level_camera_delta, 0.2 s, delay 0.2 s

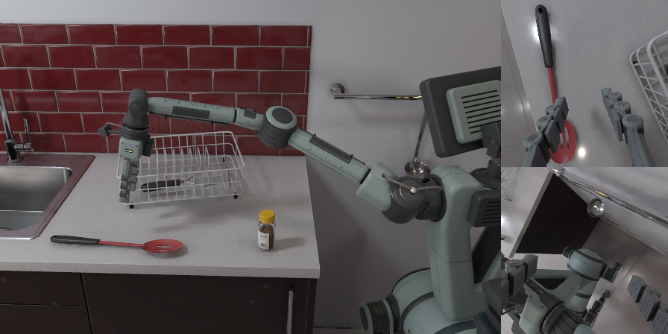R 803 407 1363, -54 84 6, 81 50 30, 116. L -315 637 1118, -21 98 3, 7 -1 100, 49. Camera 765, 0 45 89, 100 0 0

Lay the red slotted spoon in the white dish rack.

R500500500500500500500 L470522435499507505500
